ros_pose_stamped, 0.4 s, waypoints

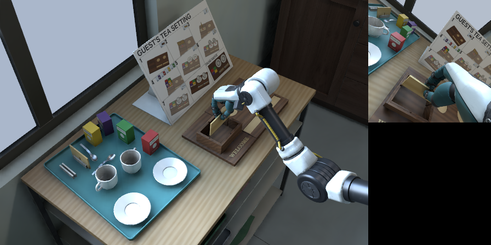R 731 -234 118, 8 4 -100, 99 12 8, 0, tips 15 39 124, 23 54 125, 7 53 125, -10 42 56, -22 42 51. Base. Camera 177 518 1061, 48 -50 -72, -73 -68 -1
pose: {position: {x: 0.7308, y: -0.2342, z: 0.1181}, orientation: {x: 0.663, y: 0.747, z: 0.043, w: 0.015}}
gripper: {position: 0.0000}
thumb: {thumb_x: 0.0154, thumb_y: 0.0394, thumb_z: 0.1237}
index: {index_x: 0.0233, index_y: 0.0537, index_z: 0.1250}
middle: {middle_x: 0.0068, middle_y: 0.0535, middle_z: 0.1247}
ring: {ring_x: -0.0098, ring_y: 0.0420, ring_z: 0.0561}
little: {little_x: -0.0220, little_y: 0.0423, little_z: 0.0509}
base: {forward: 0.0000, left: 0.0000, turn_left: 0.000}

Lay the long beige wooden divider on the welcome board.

pose: {position: {x: 0.7307, y: -0.2313, z: 0.1201}, orientation: {x: 0.662, y: 0.748, z: 0.024, w: 0.039}}
thumb: {thumb_x: 0.0163, thumb_y: 0.0499, thumb_z: 0.1203}
index: {index_x: 0.0217, index_y: 0.0480, index_z: 0.1223}
middle: {middle_x: 0.0061, middle_y: 0.0483, middle_z: 0.1222}
ring: {ring_x: -0.0099, ring_y: 0.0418, ring_z: 0.0564}
little: {little_x: -0.0213, little_y: 0.0415, little_z: 0.0515}
